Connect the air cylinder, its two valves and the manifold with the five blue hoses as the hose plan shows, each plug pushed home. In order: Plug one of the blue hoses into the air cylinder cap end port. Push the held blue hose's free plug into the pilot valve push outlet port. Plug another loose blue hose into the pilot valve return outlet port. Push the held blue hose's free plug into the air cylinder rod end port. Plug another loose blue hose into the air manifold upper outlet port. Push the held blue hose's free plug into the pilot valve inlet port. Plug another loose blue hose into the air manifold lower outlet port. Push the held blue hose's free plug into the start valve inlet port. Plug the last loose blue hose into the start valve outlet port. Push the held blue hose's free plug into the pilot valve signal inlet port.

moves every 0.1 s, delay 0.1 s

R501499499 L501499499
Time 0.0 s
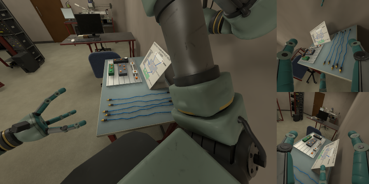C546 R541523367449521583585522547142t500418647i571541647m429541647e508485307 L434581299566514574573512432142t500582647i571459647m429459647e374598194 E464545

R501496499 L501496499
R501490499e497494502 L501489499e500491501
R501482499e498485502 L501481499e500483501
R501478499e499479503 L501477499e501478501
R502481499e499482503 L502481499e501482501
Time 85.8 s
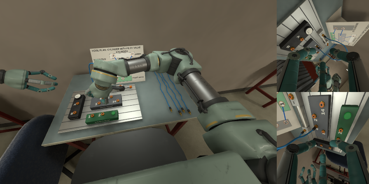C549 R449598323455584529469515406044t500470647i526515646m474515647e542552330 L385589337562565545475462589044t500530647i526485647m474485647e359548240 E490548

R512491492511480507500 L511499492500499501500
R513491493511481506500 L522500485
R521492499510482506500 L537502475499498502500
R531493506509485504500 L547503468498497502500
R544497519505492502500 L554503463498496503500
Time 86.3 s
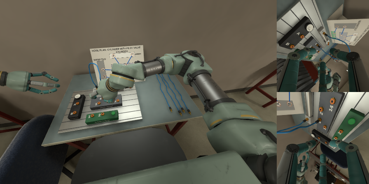C549 R453594321440576527493528404044t500470647i526515646m474515647e555555331 L389589334561565545475462589044t500530647i526485647m474485647e358548235 E490548

R552500529502499499500 L557503462498496503500
R556503536499504497500 L558503465497497504500
R557504538498506496500 L560503469496497505500
R557505538498507496500 L562502477493498507500
R558505538498507496500e549497482 L565501485491498510500e508477543
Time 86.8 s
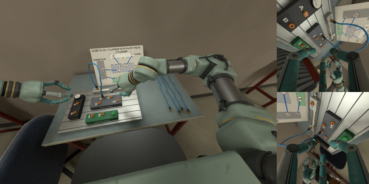C549 R474594333439574527499533406044t500470647i526515646m474515647e579557328 L414591319554571546472464589044t500530647i526485647m474485647e356549226 E490548

R558504538498507496500e545495480 L566499495488499513500e517462566
R558504539498507496500 L566498503487499515500
R557504538498507496500 L566497509487499515500
R557505538498507496500 L566496513489498513500
R556507537497508495500 L565495516493497509500
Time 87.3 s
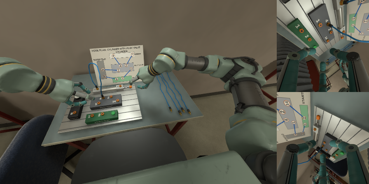C549 R498597350446579530491530405044t500470647i526515646m474515647e599556319 L441592316539586533476474594044t500530647i526485647m474485647e364535252 E490548

R555510535496509493500 L564493519498496504500
R550517530494510491500 L561492522503494498500e545487552
R545523527493512489500 L559490524507493493500e539495542
R540529523491513487500 L557489525511492489500e535502536
R538531522490514486500 L555489526512492487500e533509533
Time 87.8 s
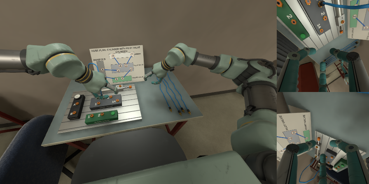C549 R521603365459586531481525405044t500470647i526515646m474515647e607556313 L467590325532589533471476593044t500530647i526485647m474485647e384525279 E490548

R537532522489514485500 L549490522511493488500e529510528
R537533522489514485500 L539492517509494490500
R537533522490514485500 L524494510506496494500
R536532520490514486500
R531528517491513487500
